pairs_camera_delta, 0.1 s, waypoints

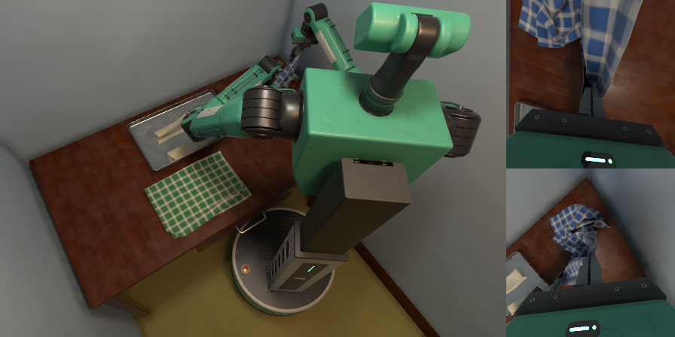R 202 -519 1400, -18 34 92, 97 -8 22, 3. L 44 -331 1439, -7 33 94, 64 74 -21, 2. Base. Camera 1996, 9 -49 -87

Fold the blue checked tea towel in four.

R: position x=+2 y=+1 z=-3 rotation rx=+1.3 ry=+1.4 rz=+0.5 grip=-3 | L: position x=-10 y=-17 z=-14 rotation rx=-0.2 ry=-0.4 rz=-1.6 grip=-2 | base forward=+0 left=+0 turn_left=+0.0
